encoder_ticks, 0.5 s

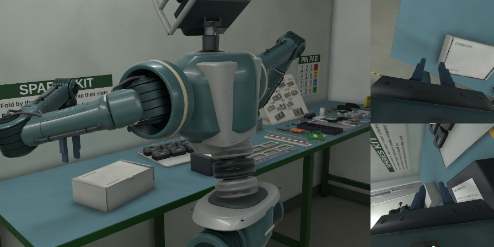R joints 29 114 -88 119 -132 -38 -82, 313 -415 951, 77 48 -41, -24 -37 -89, 34. L joints 72 39 -69 108 80 -103 65, 435 150 986, 0 0 -100, 0 -100 0, 34. Torso joints 424. Base. Camera -517 907 1346, 56 -80 -22, -82 -57 -2
2379,3348,1047,3401,544,1615,1119,34,2871,2489,1263,3272,2954,876,2787,34,424,0,0,2048

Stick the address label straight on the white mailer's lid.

2399,3318,756,3368,676,1307,971,34,2871,2489,1263,3272,2954,876,2787,34,424,0,0,2048
